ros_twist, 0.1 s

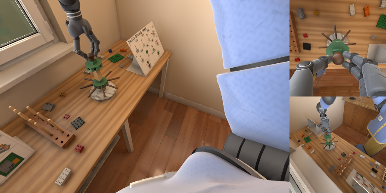R 822 -12 308, -1 -3 -100, 58 -82 2, 27, tips 0 -26 176, 15 23 177, -15 23 177. Base. Camera 127 -33 688, 59 -26 -76, -40 -91 0

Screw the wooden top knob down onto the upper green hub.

twist: {linear: {x: 0.000, y: 0.000, z: 0.000}, angular: {x: 0.01, y: 0.03, z: -1.92}}
gripper: {position: 0.011}
thumb: {thumb_x: 0.000, thumb_y: 0.021, thumb_z: -0.012}
index: {index_x: 0.000, index_y: -0.022, index_z: -0.008}
middle: {middle_x: 0.000, middle_y: -0.013, middle_z: -0.001}
cmd_vel: {linear: {x: 0.000, y: 0.000}, angular: {z: 0.00}}
